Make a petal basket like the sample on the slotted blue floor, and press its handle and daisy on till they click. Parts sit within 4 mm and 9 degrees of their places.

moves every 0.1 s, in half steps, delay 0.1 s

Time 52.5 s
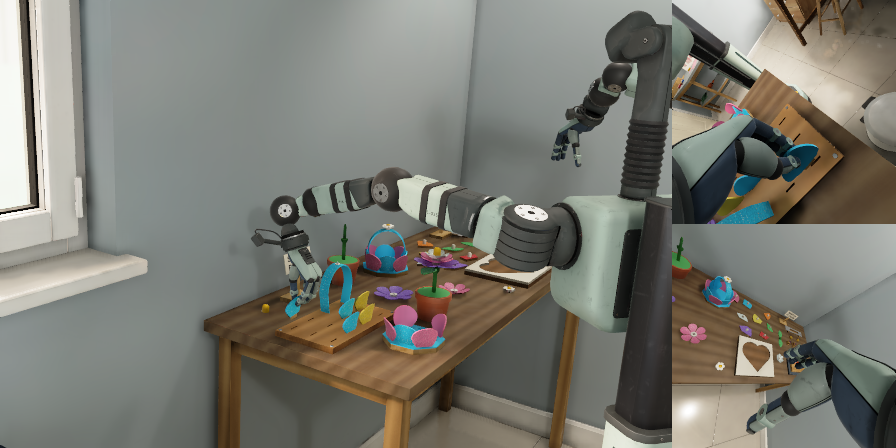C514 R652561698501600500473500596081t513490603i518589604m503590605r489590602e709517630 L489635633482598513420478556000t513468605i520455605m505457606r491466554e536565607

L541474499499564499500i498507497m500508496r500500498
L554490501497588500500r500500498
L562496501497602500500r500500498
L565496501499604499500
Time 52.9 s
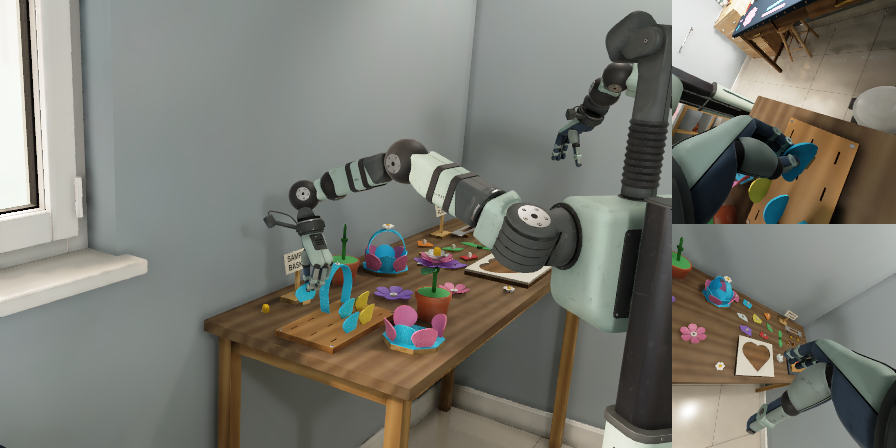C514 R652561698501600500473500596081t513490603i518589604m503590605r489590602e709517630 L497628633490598519452479585000t513467604i519455605m505457605r492466551e543550609

L566498500499606499500r500499498
L566500500497606500500e565436498
L565500501499606501500e571442499
L564498503499606501500r500499498e568448493
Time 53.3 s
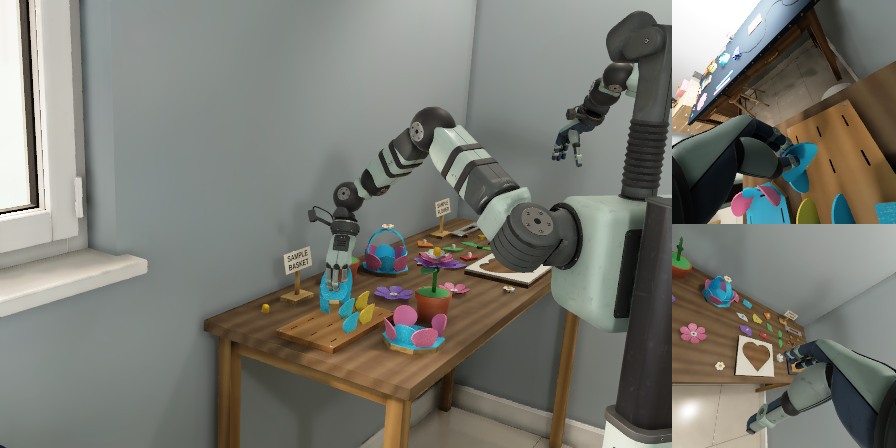C514 R652561697501600500473500596081t513490603i518589604m503590605r489590602e709517630 L512628634507598519535480592000t513467604i519455605m505457606r491465549e559531608

L564498503499606501500e561454488
L564498503499606501500
L565498501499606501500
L566500503499606501500
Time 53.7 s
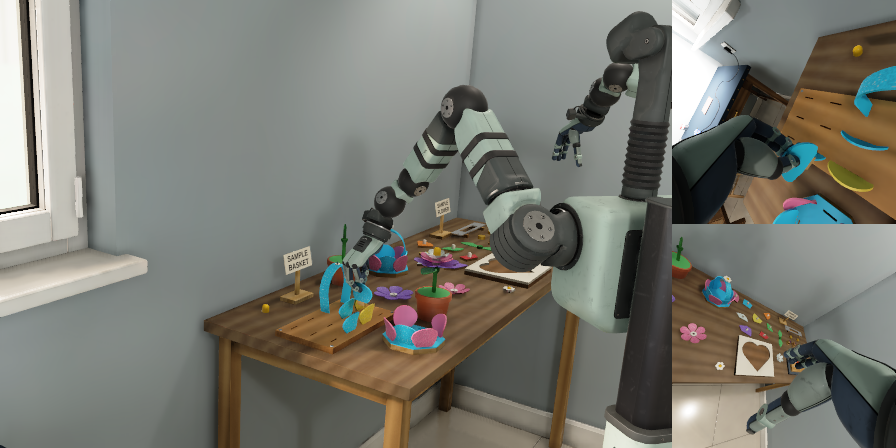C514 R652561698501600500473500596081t513490603i518589604m503590605r489590602e709517630 L526628635517598508590482540000t513467604i519455605m505457606r491464547e571521604

L565500504501604501500
L561500505501600501500
L548508504501580501500
L534522501501556501500t500487495
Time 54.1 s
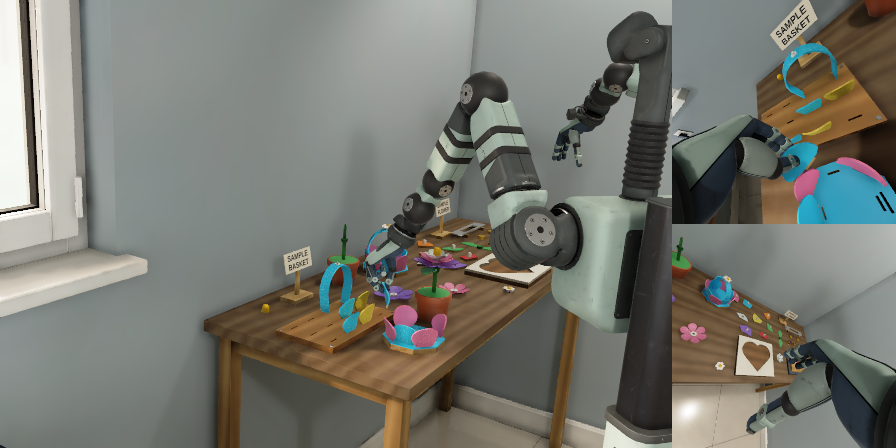C514 R652561698500600500473500596081t513490603i518589604m503590605r489590602e709517630 L538628635517598496596483476000t513467604i519455605m505457606r491464547e575517600

L518540499500530500500
L507550499500512500500
L500542500
L500528497
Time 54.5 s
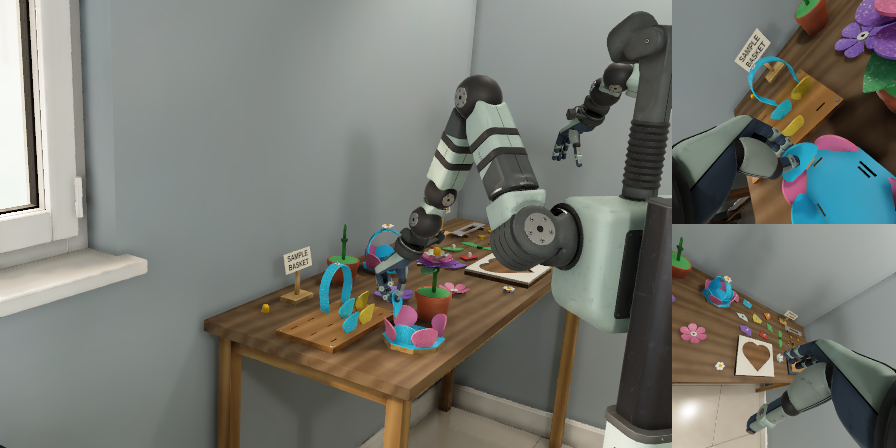C514 R652561698500600500473500596081t513490603i518589604m503590605r489590602e709517630 L542636636515599492585483451000t513467604i519455605m505457605r491464547e572520603

L501512496
hold
hold
hold
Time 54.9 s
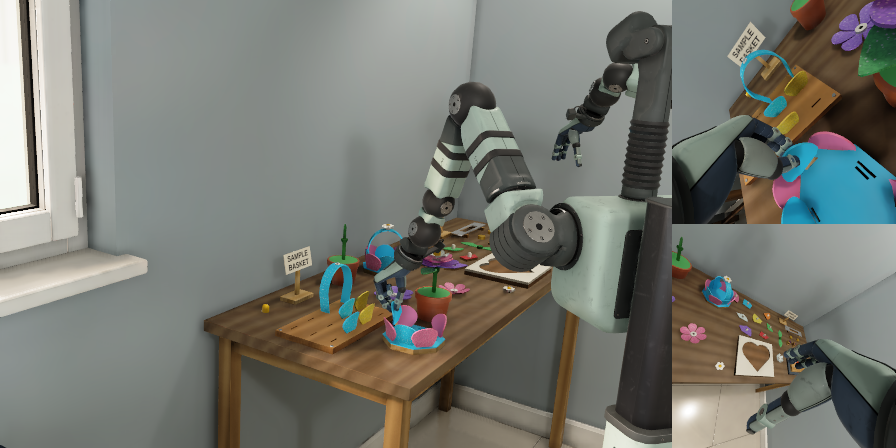C514 R652561698500600500473500596081t513490603i518589604m503590605r489590602e709517630 L542640635515599492585483451000t513467604i519455605m505457605r491464547e571522606

Lt499487495i499506498
hold
L499500499
L497500500
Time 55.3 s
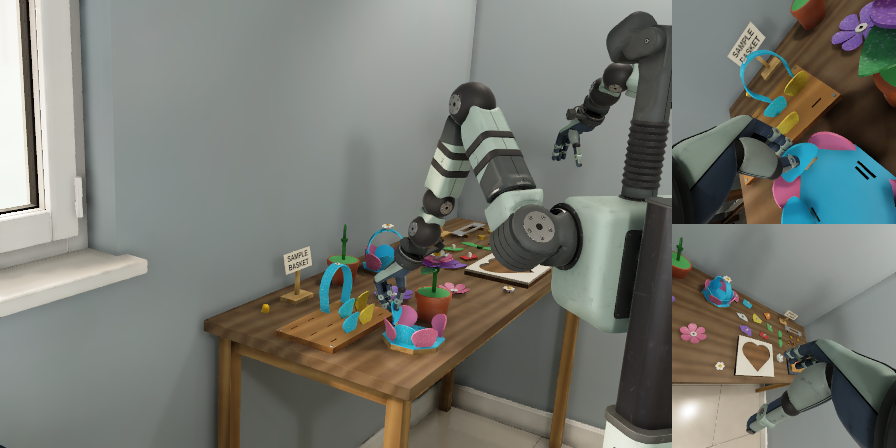C514 R652561698500600500473500596081t513490603i518589604m503590605r489590602e709517630 L542640636515599492586483451000t512467604i519455605m505457606r491464547e571522606

hold
hold
hold
L500498497503508500500
L500500497506516500500
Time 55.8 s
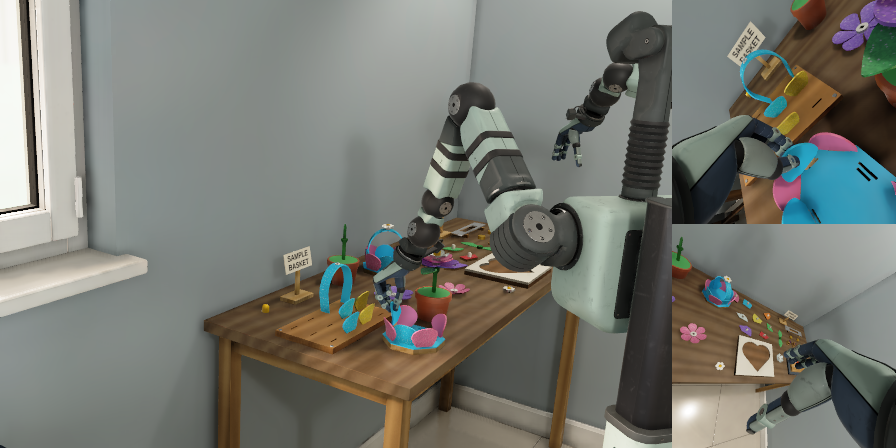C514 R652561698500600500473500596081t513490603i518589604m503590605r489590602e709517630 L542640636515599492585483450000t512467604i519455605m505457606r491464547e570523605

L497504497506518500500
L497508497506516500500
L499510499
L501512499501504499500
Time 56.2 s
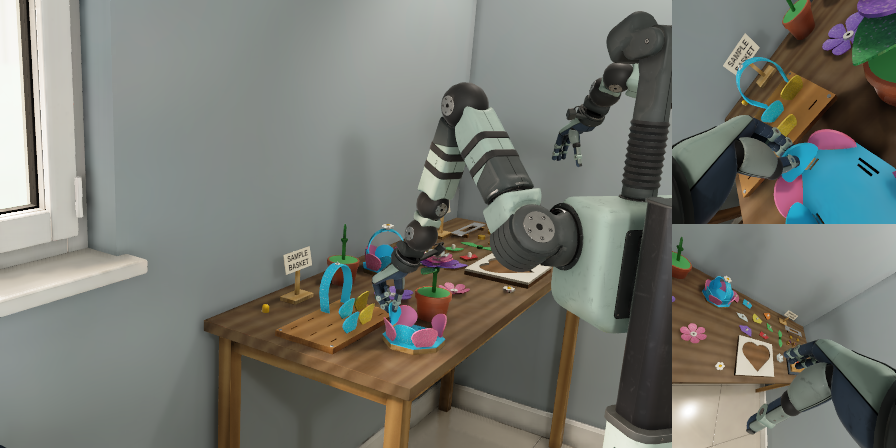C514 R652561698500600500473500596081t513490603i518589604m503590605r489590602e709517630 L542641636514599494579485441000t512467604i519455605m505457606r491464547e566523604

L501512499
L500514497
L500512497m499509495
L501510499
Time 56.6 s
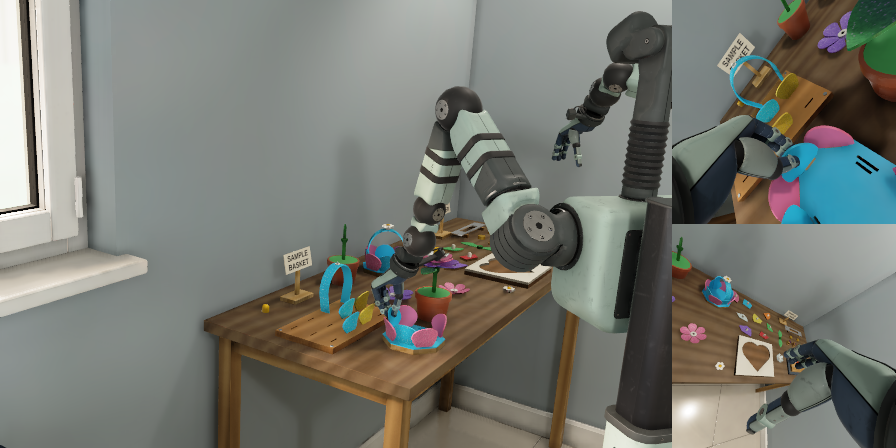C514 R652561698500600500473500596081t513490603i518589604m503590605r489590602e709517630 L541644636514599494578485439000t512467604i519455605m505457606r491464547e564525605

hold
hold
hold
hold
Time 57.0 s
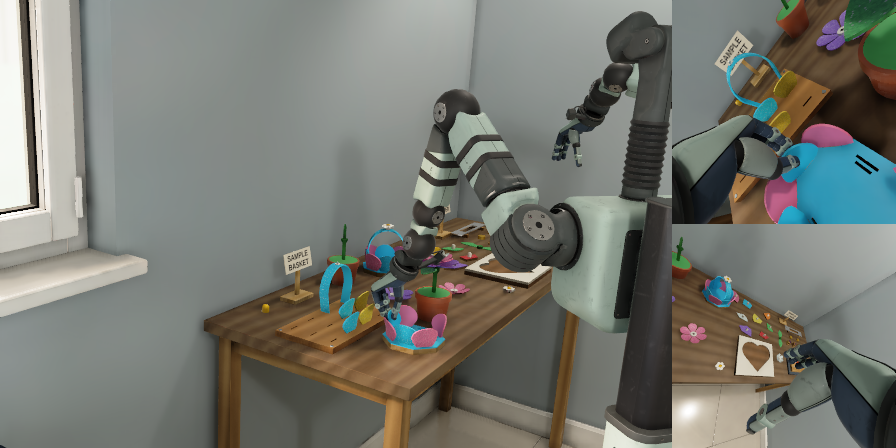C514 R652561698500600500473500596081t513490603i518589604m503590605r489590602e709517630 L542645636514599495578485439000t512467604i519455605m506457605r491464547e564526606

hold
Lt499493498i500503499m499504498
Lt500501500i500501500m500501500
Li500499500m500499500
hold
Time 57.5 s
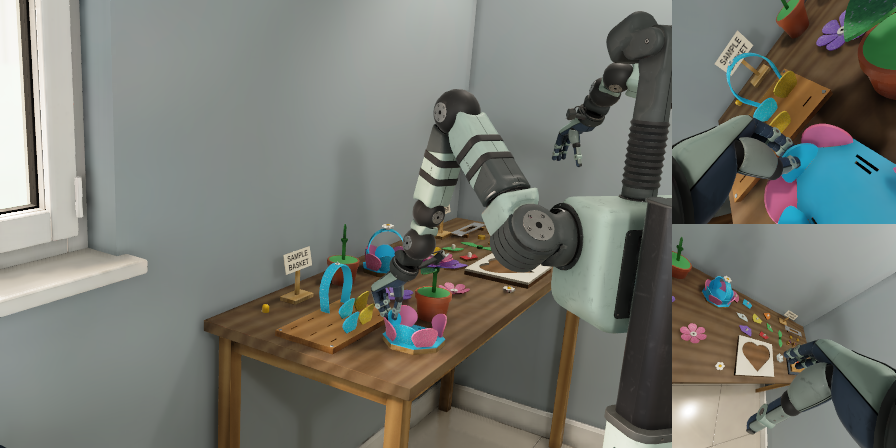C514 R652561698500600500473500596081t513490603i518589604m503590605r489590602e709517630 L542645636514599495578485439000t513469605i520455605m506457606r491464547e564526606

Lt500500499i500498500m500499500
L500496500t500501500m500498500
L499486499t500505500i500495500m500494500
L497474500t500508500i500492500m500489499r500501504
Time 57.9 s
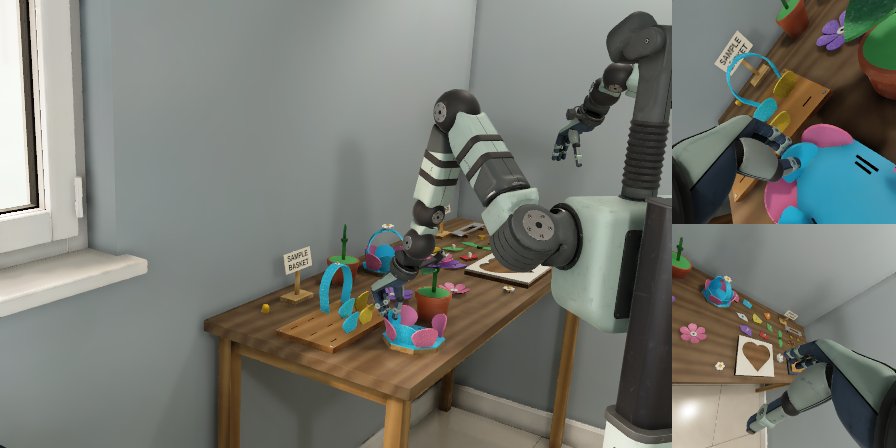C514 R652561698500600500473500596081t513490603i518589604m503590605r489590602e709517630 L541644636514599495578485439005t513471604i519452605m506454606r491464547e564526606

L494458500r500502505
L493446501500506500500t500503500r500502506
L492456500500526500500m499498500r500501505
L489478497497550500500
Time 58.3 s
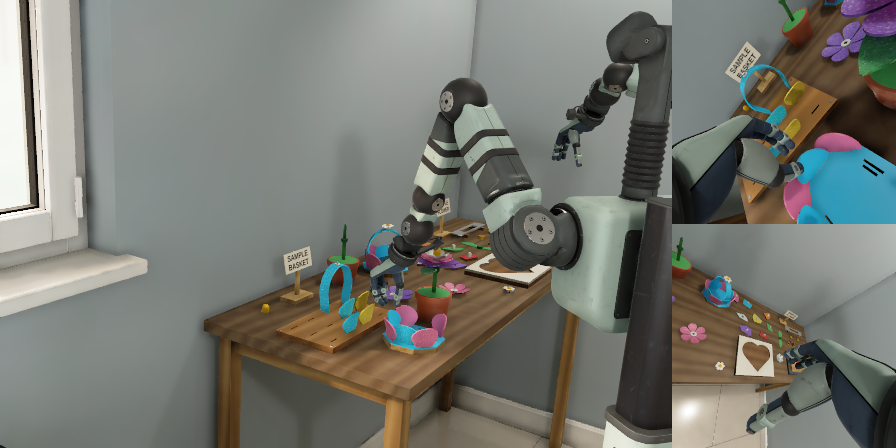C514 R652561698500600500473500596081t513490603i518589604m503590605r489590602e709517630 L540636636514599494576485436019t513477604i519446605m506445605r492466553e566520600

L483492494497578500500e453502468
L480498494497598500500e443514469
L480500494499610501500e437522469
L480500491499612501500
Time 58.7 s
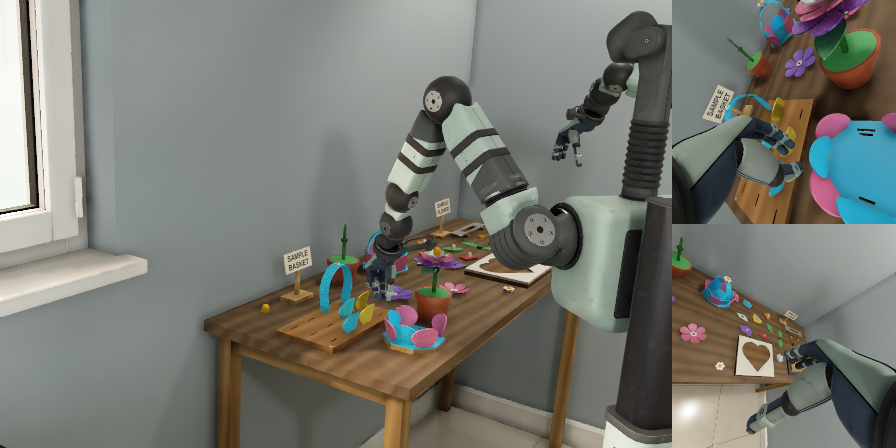C514 R652561698500600500473500596081t513490603i518589604m503590605r489590602e709517630 L536634635506599484517483403019t513477604i519445605m505445605r492466555e553521590

L480498491497612503500
L482498490497612503500
L485500490499614504500
L483500488499614504500
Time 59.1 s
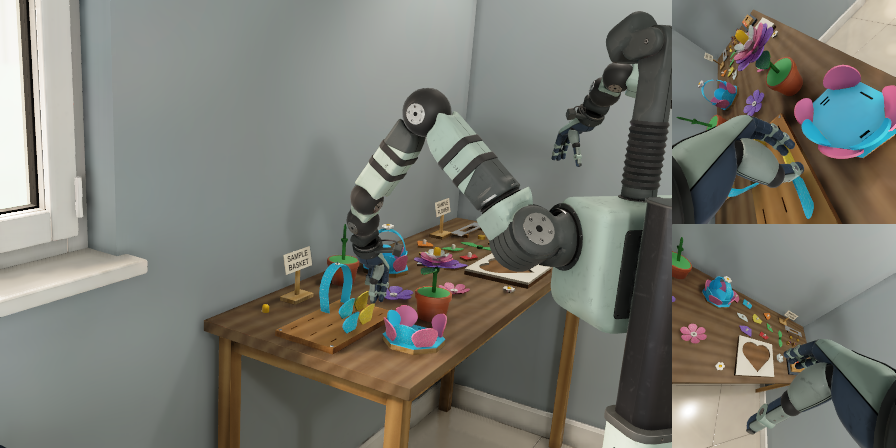C514 R652561697500600500473500596081t513490603i518589604m503590605r489590602e709517630 L531634633492598483449481416019t513477604i519445605m505445605r492466555e547526590

L482498490499612504500
L480498488500610503500
L482498487501612504500
L482500487501610504500
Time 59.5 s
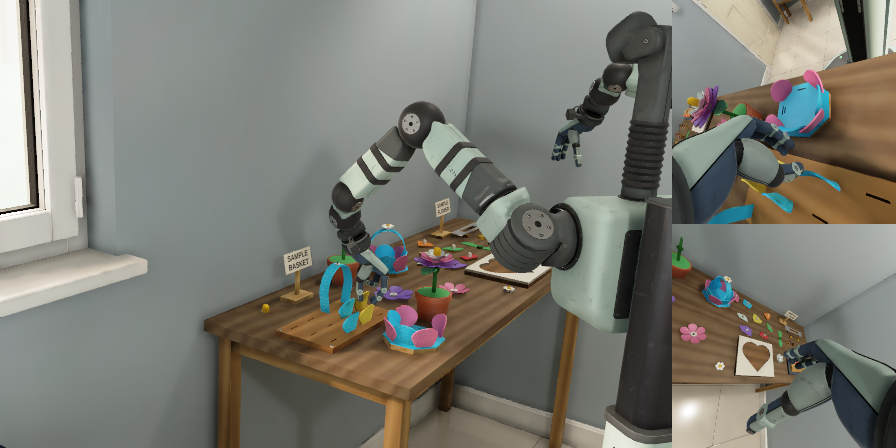C514 R652561698501600500473500596081t513490603i518589604m503590605r489590602e709517630 L527634632480598495404479480019t513477604i519445605m505445605r492466555e546532598

L483510488501604504500
L485520490501592501500
L489520491501564501500
L494516494501534501500
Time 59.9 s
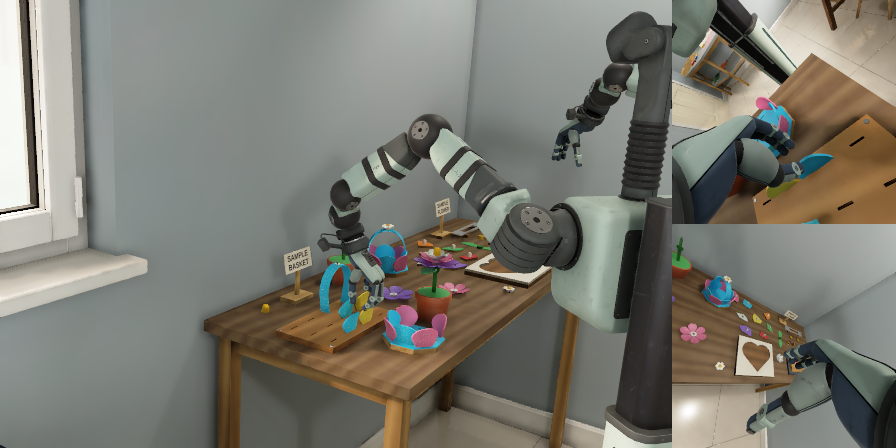C514 R652561698500600500473500596081t513490603i518589604m503590605r489590602e709517630 L523637630481598510415478547019t513477604i519445605m505445605r492466555e552539610

L497508497501514501500
hold
hold
hold
hold
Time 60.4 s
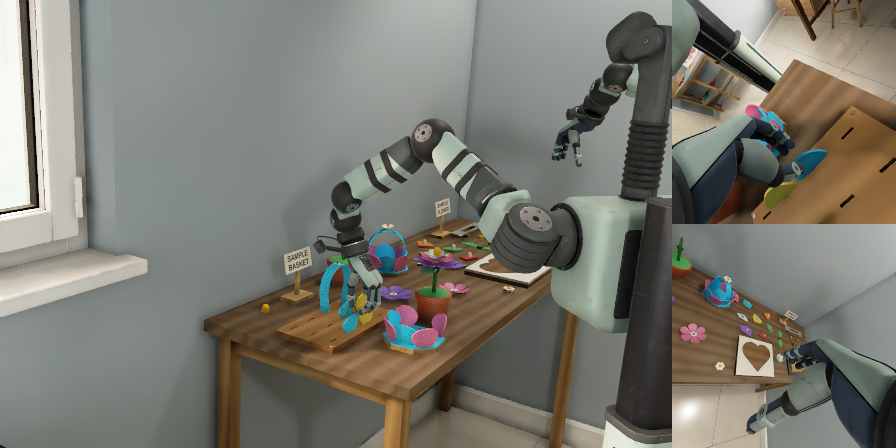C514 R652561698500600500473500596081t513490603i518589604m503590605r489590602e709517629 L522639630481597513420477556019t513477604i519445605m505445605r492466555e554542613

hold
L503498497
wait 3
L501502499t500496500i500503500m500503500
L499508499t500495500i500505500m500504500
L497518500t500495500m500504500
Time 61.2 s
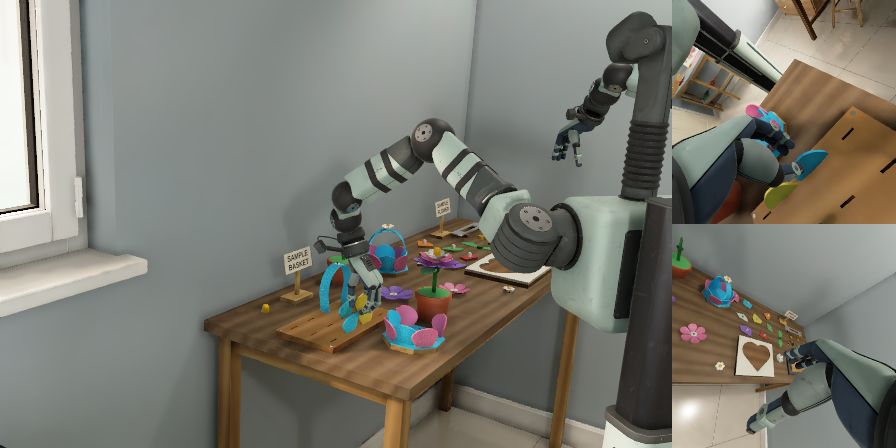C514 R652561698501600500473500596081t513490603i518589604m503590605r489590602e709517630 L522639630481597513420477556017t513476604i519446605m505445605r492466555e555542613

L496526501t500495500i500505500m500504500
L497524503t500496500i500505500m500504500
L497518503t500496500i500505500m500504500
Lt500495500i500506500m500504500
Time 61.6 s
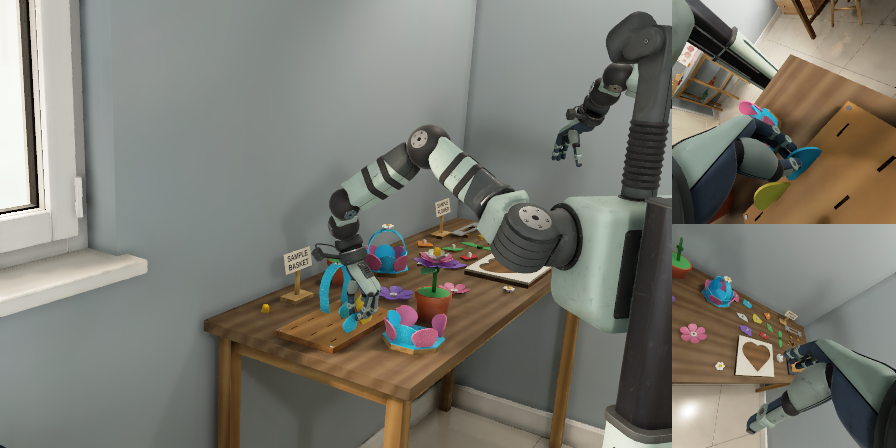C514 R652561698501600500473500596081t513490603i518589604m503590605r489590602e709517630 L521644631481597513420477556004t513469605i520453606m505451605r492466555e552546615

Lt500495500m500504500
L503488497t500500499i500501499m500504500
L503474497t500497499i500503499m500501500
L501446499t501491497i499506498m500501499
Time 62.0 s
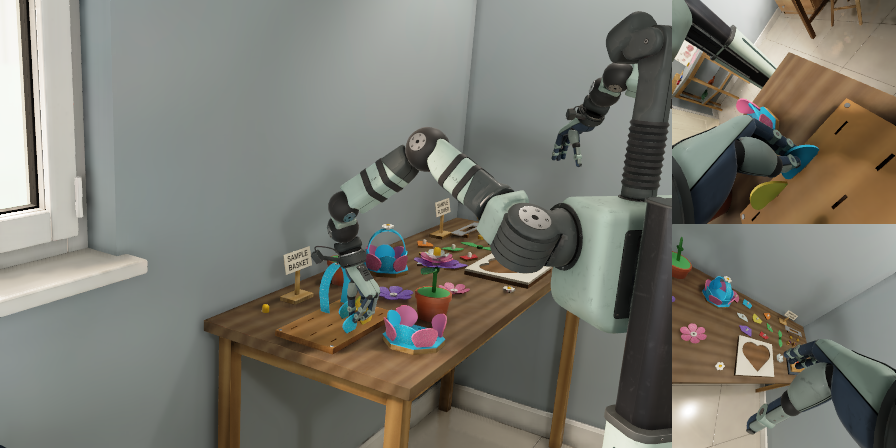C514 R652561698501600500473500596081t513490603i518589604m503590605r489590602e709517629 L521644631481597513420477556001t513468605i520455606m505455605r492466555e552546614

L504426496499500499500t501485495i498508497m500503497r500500498
L517430495t502483494i497509497m500506497
L534450492m499507497r500500497
L557474487499498499500m499507497
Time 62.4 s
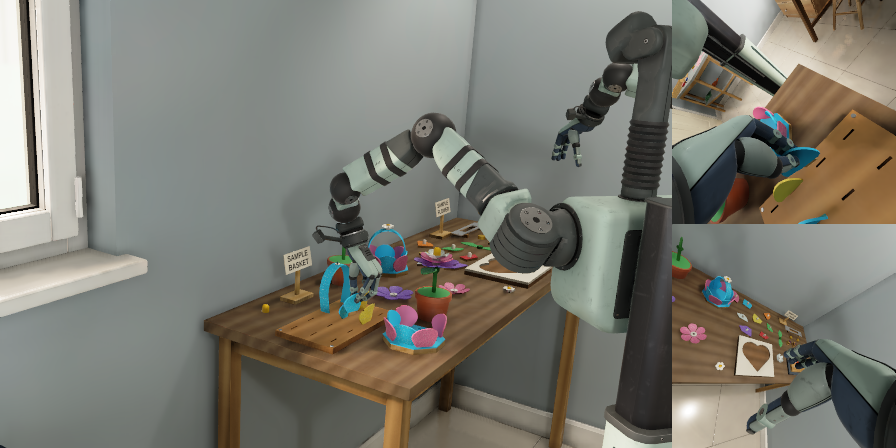C514 R652561698501600500473500596081t513490603i518589604m503590605r489590602e709517629 L522632631482597513420478556000t512466604i520456606m506454605r492466554e555538611

L577490482499496499500t502485494r500500498
L588498479499494496500r500500498
L591498479499494496500
L591500479t503485494r500500498
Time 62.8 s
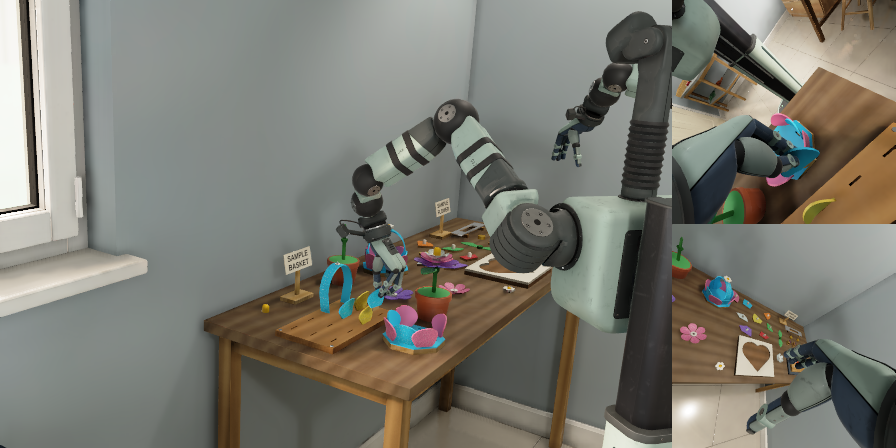C514 R652561698501600500473500596081t513490603i518589604m503590605r489590602e709517630 L537628628483598511418479554000t512466605i519457606m505454605r492466551e567531612

L591500479499496499500
L591498479499494496500r500499498
L585500479
L570510483499496496500
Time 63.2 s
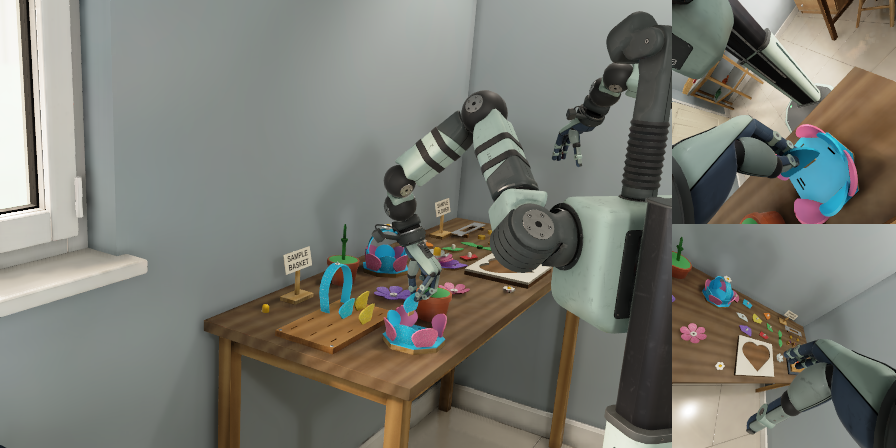C514 R652561698500600500473500596081t513490603i518589604m503590605r489590602e709517630 L558628623484598510416482551000t512466605i519457606m505455605r492466549e583525612

L548522487
L526540492r500499499
L509550497
L499542499500500500500
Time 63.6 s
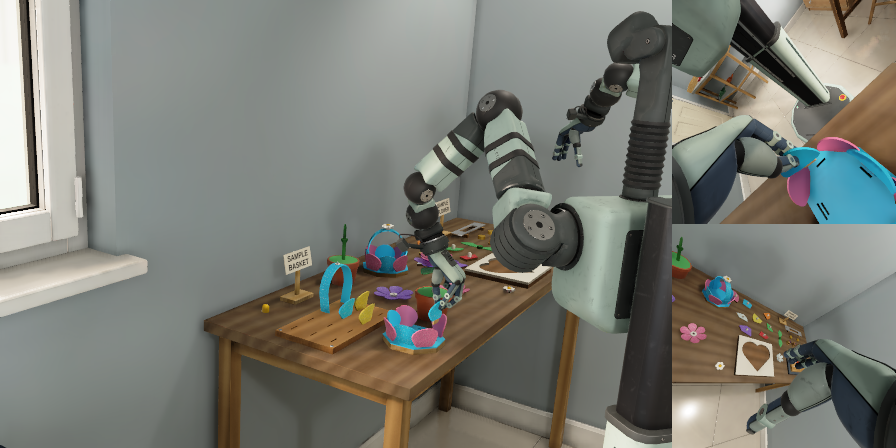C514 R652561698500600500473500596081t513490603i518589604m503590605r489590602e709517630 L567633621485599509415483550000t512467605i519457606m505455605r492465548e586527614

L499528499
hold
hold
L500498497
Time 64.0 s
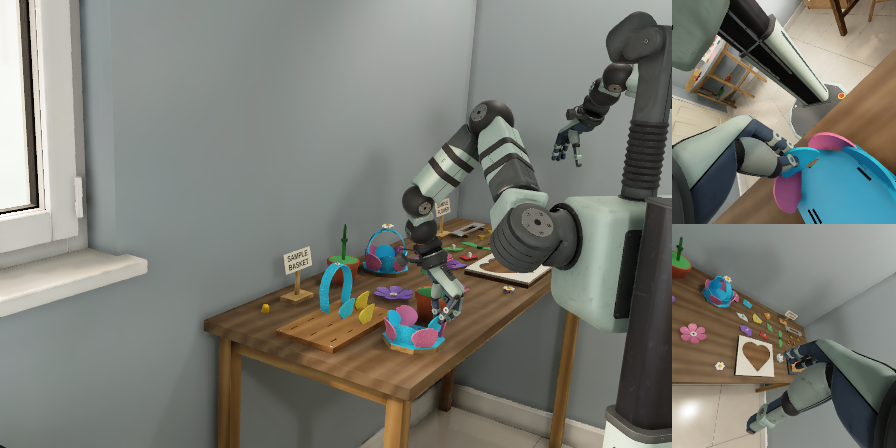C514 R652561698500600500473500596081t513490603i518589604m503590605r489590602e709517630 L567640621486599508415483550000t512467605i519457606m505455605r491464547e584531617

hold
hold
hold
L499500499
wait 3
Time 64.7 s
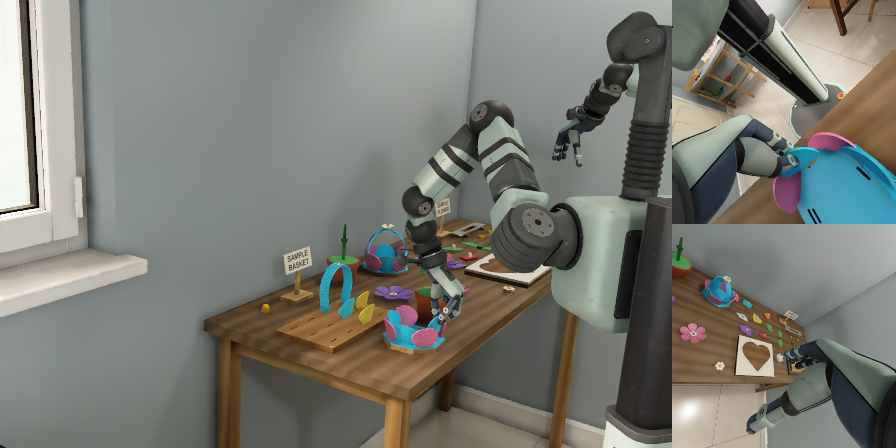C514 R652561698500600500473500596081t513490603i518589604m503590605r489590602e709517630 L567640621485599509415483550000t512467605i519457606m505455605r491464547e584532617

L501500499500492500500
L503500500499484499500
L501502499500480497500
L501506499500482497500
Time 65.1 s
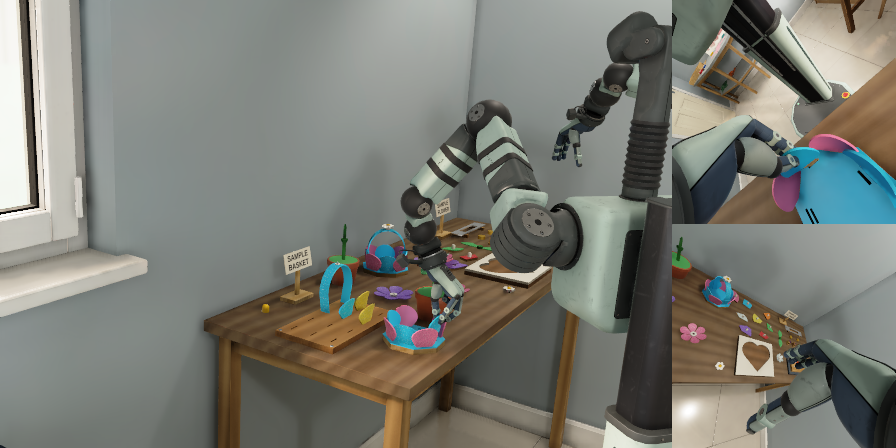C514 R652561698500600500473500596081t513490603i518589604m503590605r489590602e709517630 L567640621486599507411484542000t512467605i519457606m505455605r491464547e581531617

L501510499
L501512499
L500512497
L500514497
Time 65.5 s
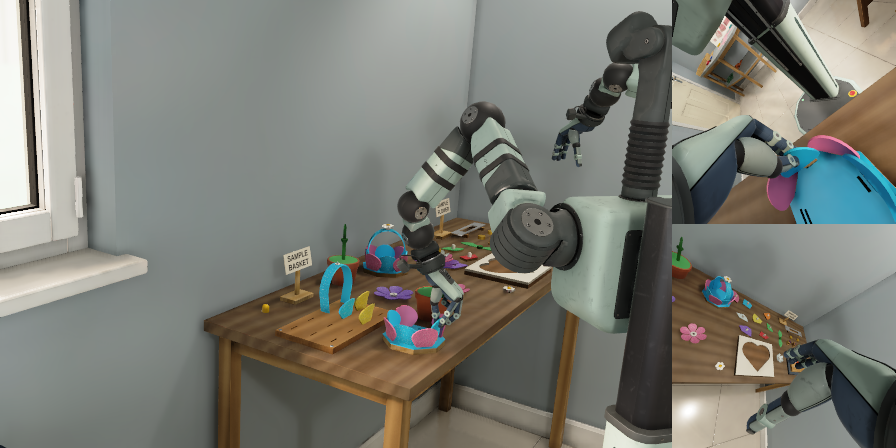C514 R652561698500600500473500596081t513490603i518589604m503590605r489590602e709517630 L567643621486599506409485538000t512467605i519457606m505455605r491464547e579533618

L501512499
L501510499
L500506497
hold
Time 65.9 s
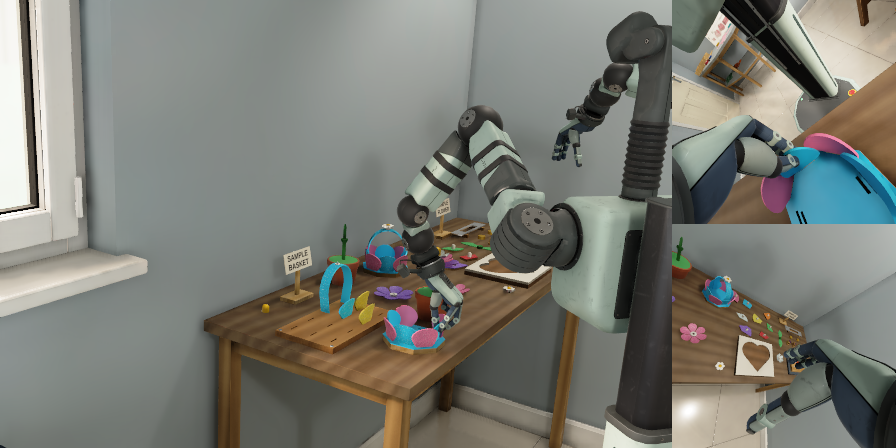C514 R652561698500600500473500596081t513490603i518589604m503590605r489590602e709517630 L568645621486599506409485538000t512467605i519457606m505455605r491464547e579535619

hold
hold
Lt503488496i499505498m500505497
L500498497t501496499i500502499m500502499
Lt500501500i500499500m500499500
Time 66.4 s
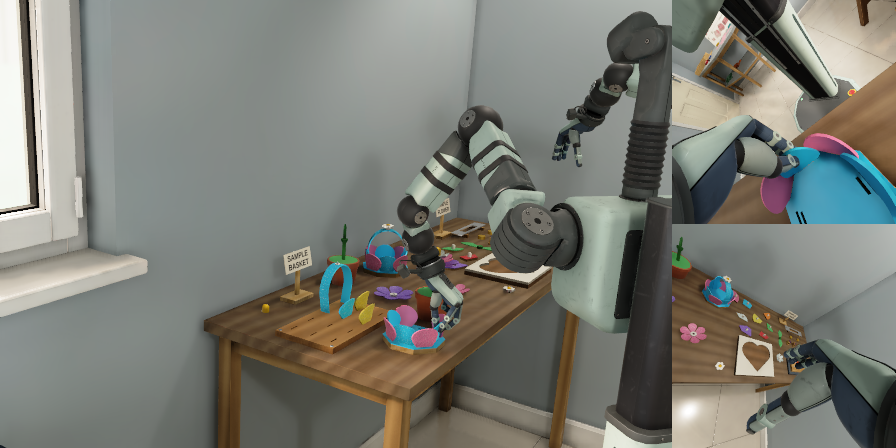C514 R652561698500600500473500596081t513490603i518589604m503590605r489590602e709517630 L568645621486599506409485538000t512467605i519457606m505455605r491464547e579534619

hold
Li500498500m500498500
Lt500500499i500497501
L501490499t500502499i500492501m500497500
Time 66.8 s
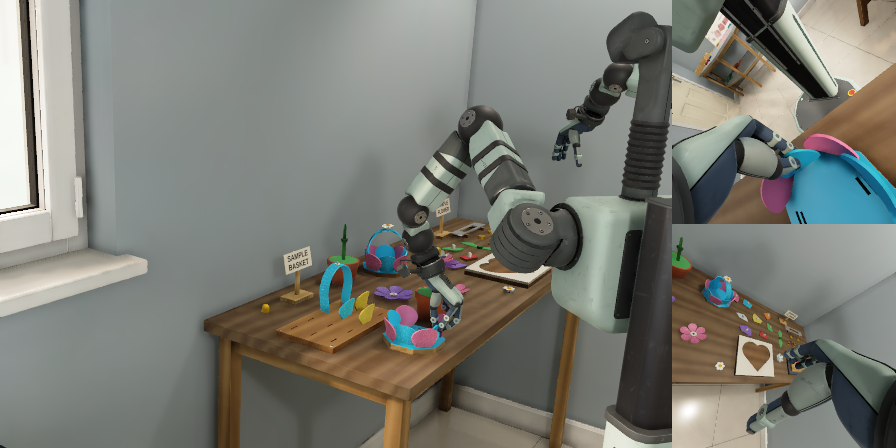C514 R652561698500600500473500596081t513490603i518589604m503590605r489590602e709517630 L568645621486599506409485538001t511470605i519458606m505453605r491464547e579534619

L503480497t501505499i500489499m500493500r500501502
L504462496t501508500i500486500m500490501r500501504
L504450496t501506500i501489499m500493500r500501505
L490456504504502499500t500503500i501496499m500498500r500501505
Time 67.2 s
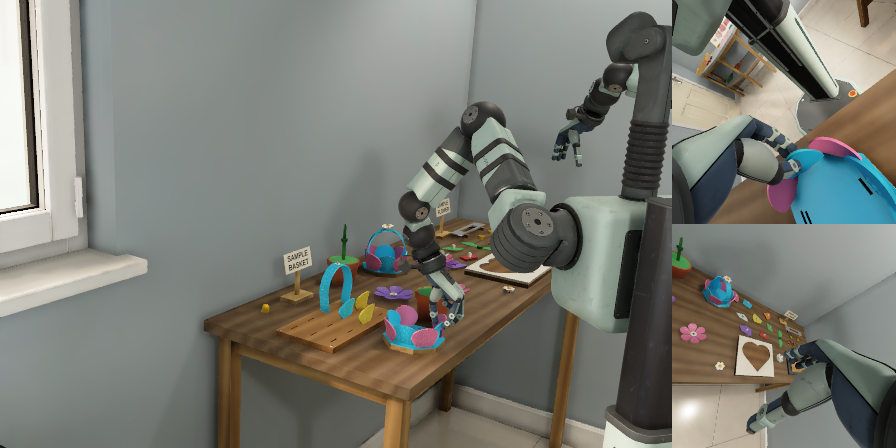C514 R652561698500600500473500596081t513490603i518589604m503590605r489590602e709517630 L568641621486599506409485538014t512474604i519448606m505447605r492465549e580531617

L469472516509506497500r500501504
L436486537514510497500r500500503
L407496551520514495500i500501500
L391502557524518493500
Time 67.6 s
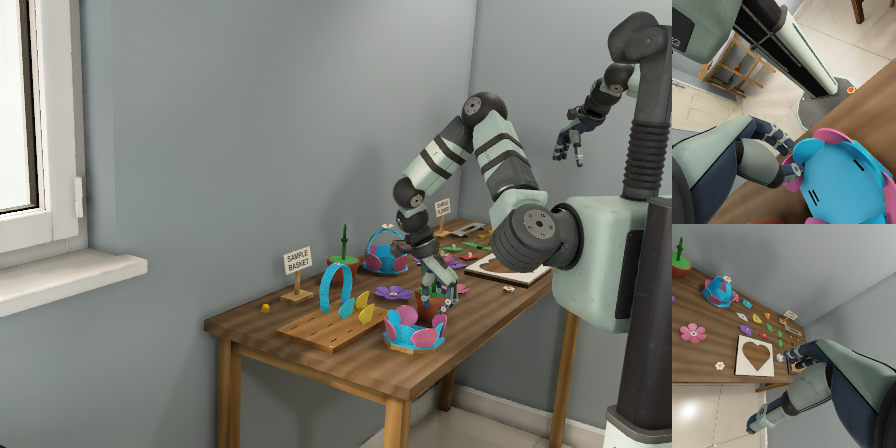C514 R652561698500600500473500596081t513490603i518589604m503590605r489590602e709517630 L561634625487598513410483541020t512477604i520444605m505445605r492466555e577528613

L387502559524518493500
L388500560524518493500
L391502560526520492500
L401516556523518492500
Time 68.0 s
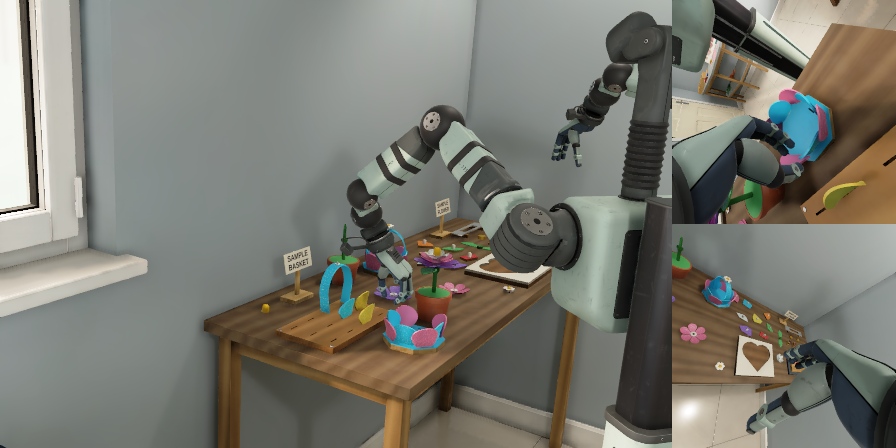C514 R652561698500600500473500596081t513490603i518589604m503590605r489590602e709517630 L535634640497595532416480550019t512477604i520445605m505445605r492466555e549540608

L413528548519516493500
L440526533513510496500
L469514516508504500500
L491504505
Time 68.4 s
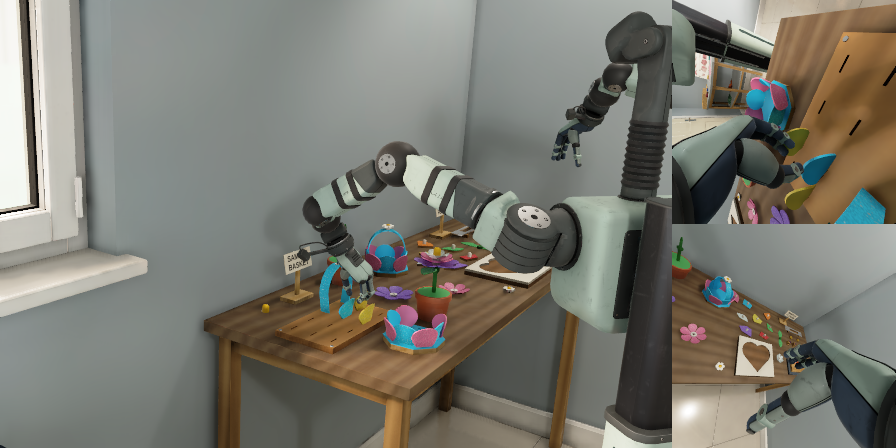C514 R652561698501600500473500596081t513490603i518589604m503590605r489590602e709517629 L520639649505591542420479556019t512477604i520445605m505445605r492466555e536554603

L501498501
hold
hold
hold
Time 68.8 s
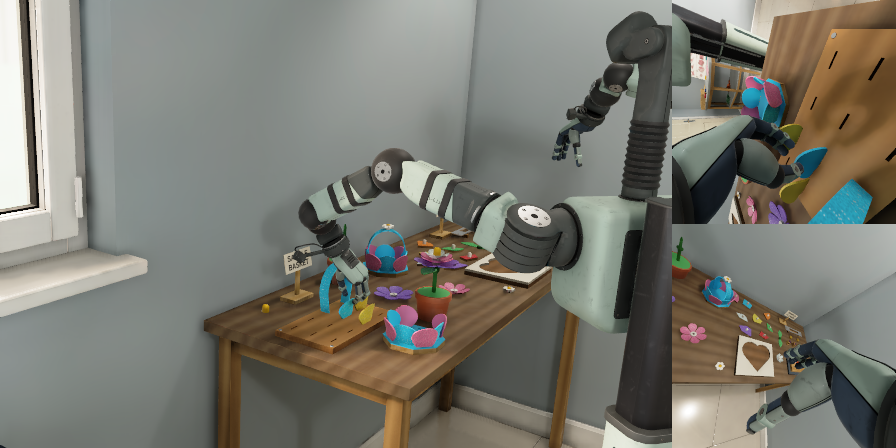C514 R652561698500600500473500596081t513490603i518589604m503590605r489590602e709517629 L519639650505590544420477556019t512477604i520445605m505445605r492466555e535556603

hold
hold
L506496497
hold
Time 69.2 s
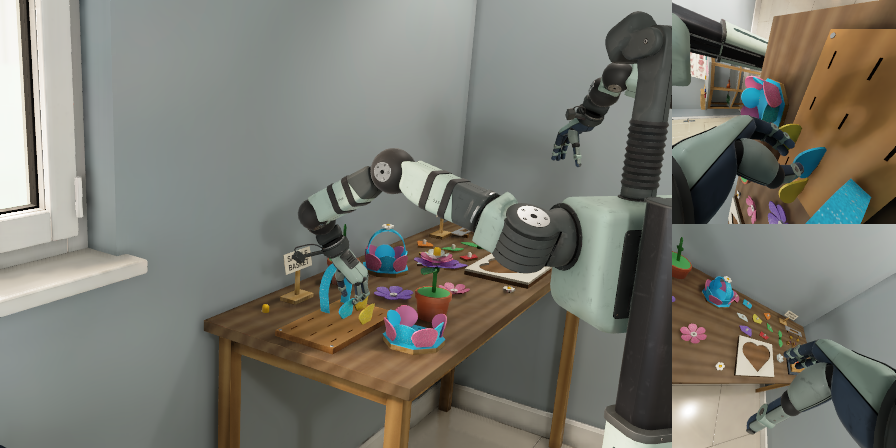C514 R652561698501600500473500596081t513490603i518589604m503590605r489590602e709517629 L519640650505590544420477556019t512477604i520445605m505445605r492466555e535556603

hold
hold
L503502500t500497500i500503500m500503500
L504506501501500501500t500496500i500505500m500504500
L504516507t500496500m500504500
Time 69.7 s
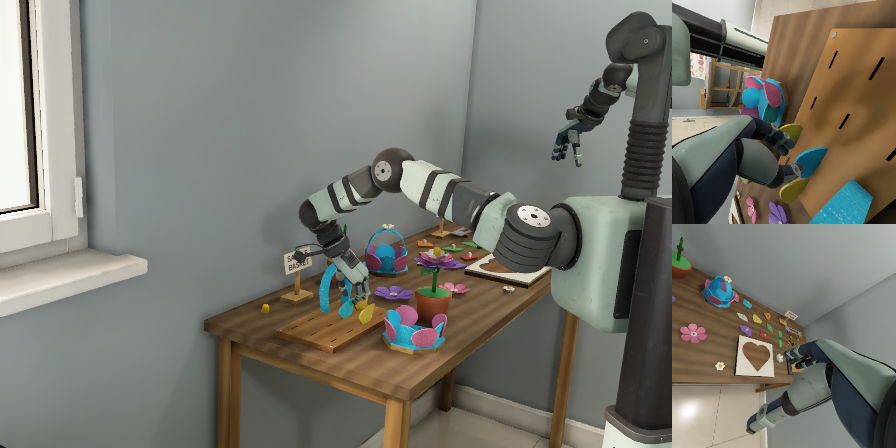C514 R652561698501600500473500596081t513490603i518589604m503590605r489590602e709517629 L519640650505590544420477556017t512476604i520446605m505446605r492466555e535556603

L504522510t500496500i500505500m500504500
L503522509t500496500i500505500m500504500
L503516506t500496500i500505500m500504500
Lt500496500i500505500m500504500
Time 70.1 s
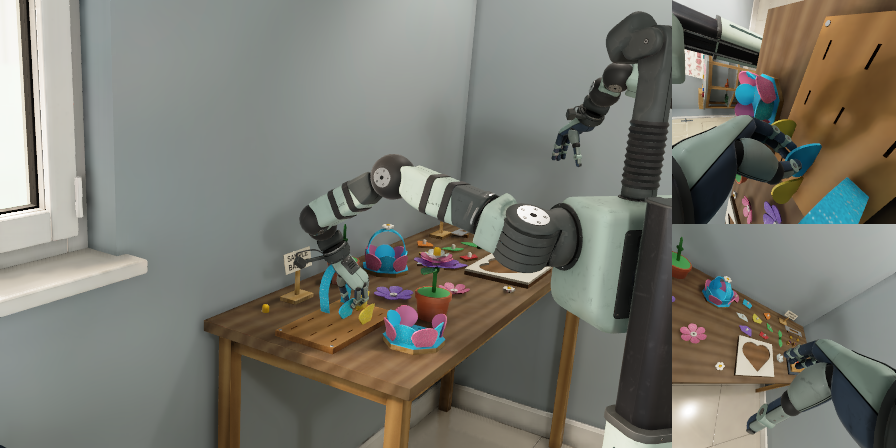C514 R652561698501600500473500596081t513490603i518589604m503590605r489590602e709517630 L519644652505590544420477556008t512471604i520452605m505451605r492466555e535560604

L504498499t500496500i500505500m500504500
L504488499t500496500m500505500
L504474499t500498499i499502499m500500499
L504446499t501492497i499504498m500502498r500500499
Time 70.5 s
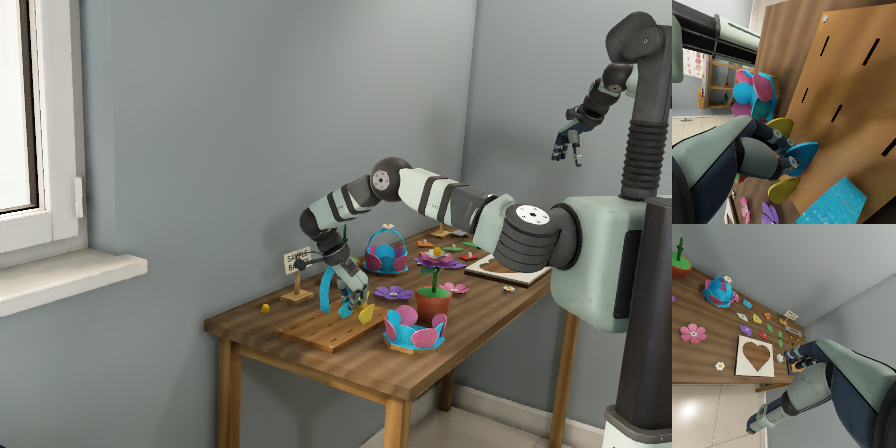C514 R652561698501600500473500596081t513490603i518589604m503590605r489590602e709517629 L519644653504590544420476555001t512469605i520456606m505456606r492466555e535559604

L506426497500498500500t502487495i498506497m500504497r500500497
L517430489500486500500t502486495i498507497m500506497
L532450478499470499500
L552472470500448497500r500500498
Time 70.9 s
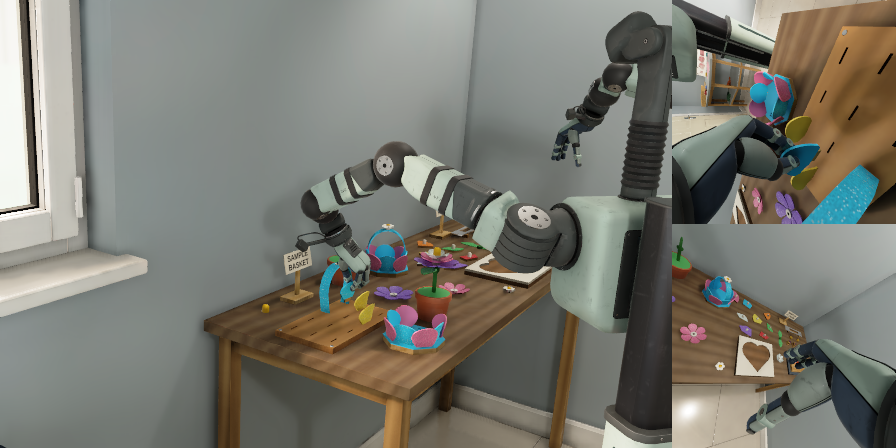C514 R652561698501600500473500596081t513490603i518589604m503590605r489590602e709517629 L520632652503590544418476552000t512467604i520456605m506455604r492466553e537551602

L569488465500430497500r500500498
L580496462500416497500r500500498
L588498465499408496500
L594498471499402496500r500500498
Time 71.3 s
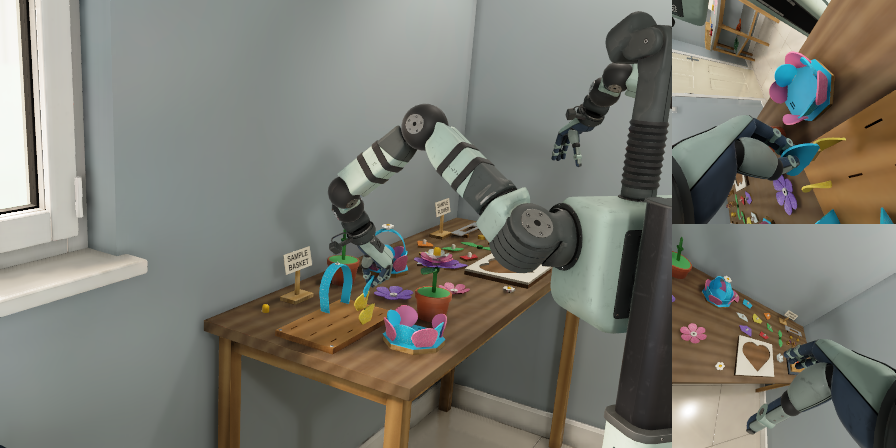C514 R652561698501600500473500596081t513490603i518589604m503590605r489590602e709517629 L532629646484590541403478509000t512467604i519456605m506455604r492466551e550532602

L592500478500404497500
L592500486501406496500
L588500496501410496500r500499498
L572508503503426497500
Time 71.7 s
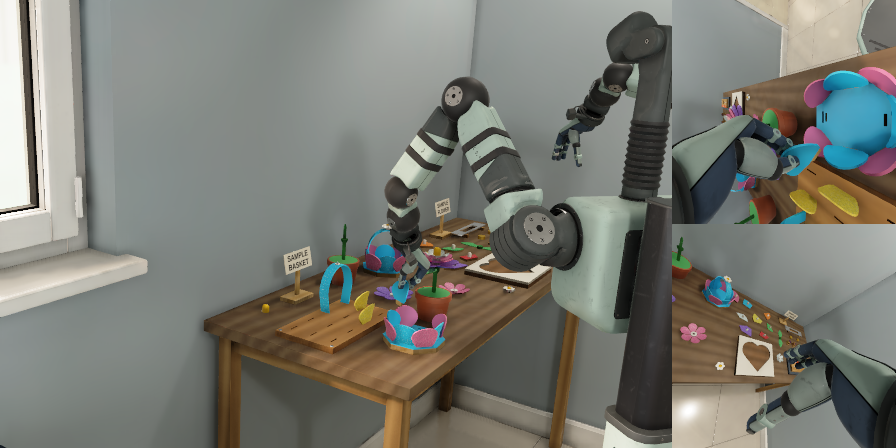C514 R652561697501600500473500596081t513490603i518589604m503590605r489590602e709517630 L551629641463590522420480443000t512467604i519456605m506455604r492466549e569519600

L554520504504446499500
L530536502501470499500
L510548502501488499500r500499499
L500546500501496499500
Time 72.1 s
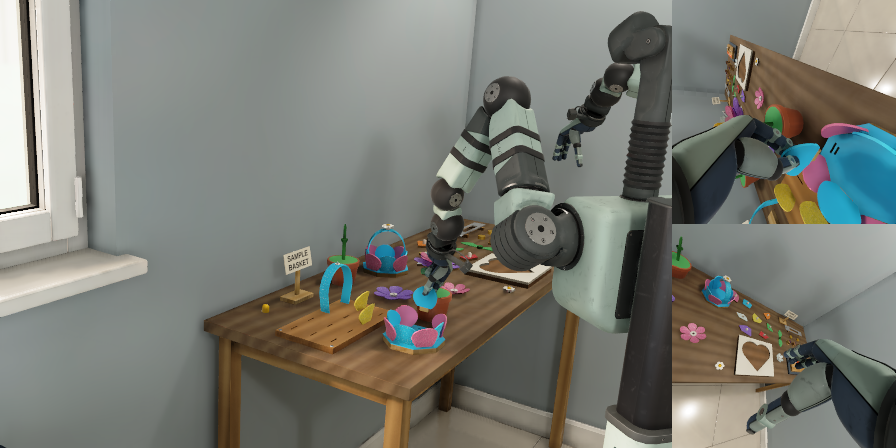C514 R653561698500600500473500596081t513490603i518589604m503590605r489590602e708517630 L563634641457590506450482415000t512467604i519456605m506455604r492465547e587522609

L499530499
L500514497
hold
hold
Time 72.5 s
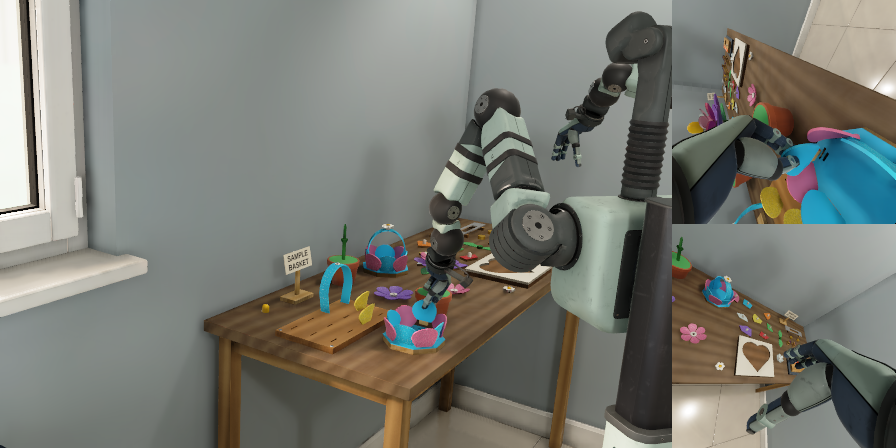C514 R652561698500600500473500596081t513490603i518589604m503590605r489590602e709517630 L563640641458590506451483415000t512467604i519456605m506455604r492464546e585525612

hold
hold
hold
L499500499
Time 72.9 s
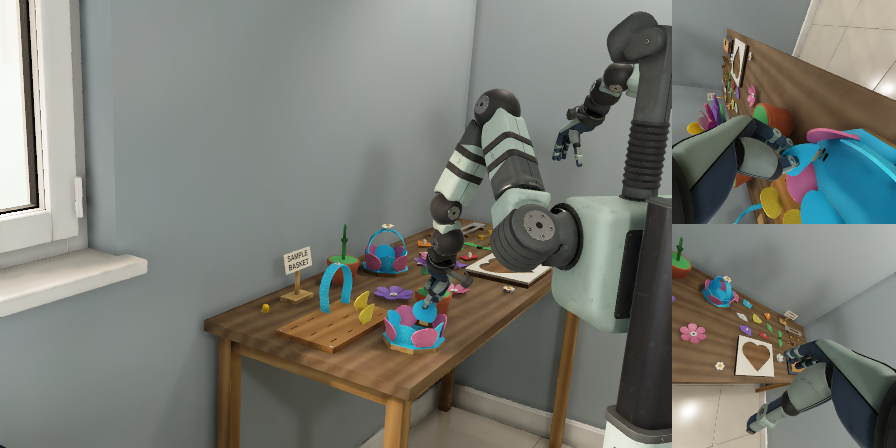C514 R652561698500600500473500596081t513490603i518589604m503590605r489590602e709517630 L563640641458590506451483415000t512467604i519456605m506455604r492464546e585525612

hold
L499500499
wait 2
L497502497503494497500
L496508496506488494500
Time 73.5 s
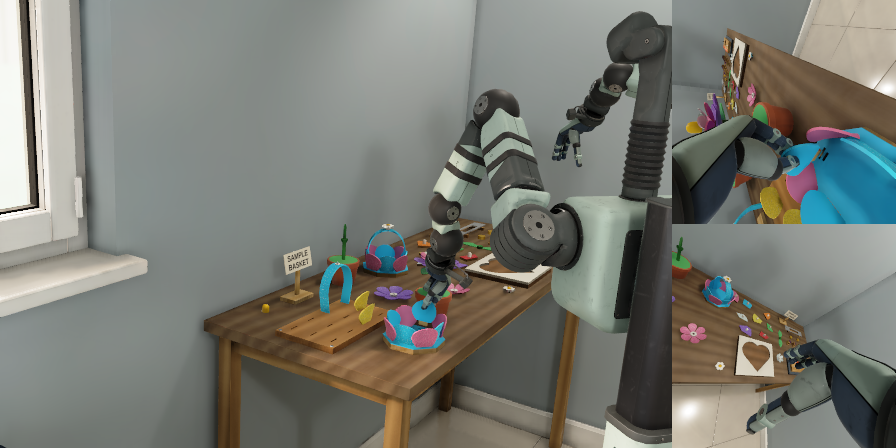C514 R652561698500600500473500596081t513490603i518589604m503590605r489590602e709517630 L562641641458591506452483414000t512467604i519456605m506455604r492464546e584526613

L497510497
L499512499
L500512500
L501514499
